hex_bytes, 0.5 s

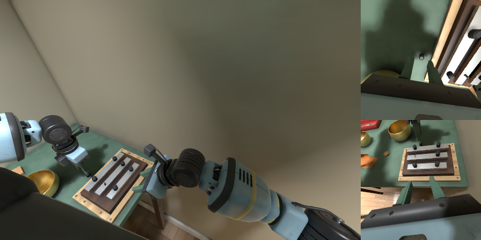R -128 467 250, -72 67 18, 24 0 97, 44. L -380 525 336, 0 100 -1, 90 -1 -44, 34. Base. Camera 1429, 0 64 77, 100 0 0

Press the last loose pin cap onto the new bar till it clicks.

8008008008008008009A380781C9A1800800800B0C800800800
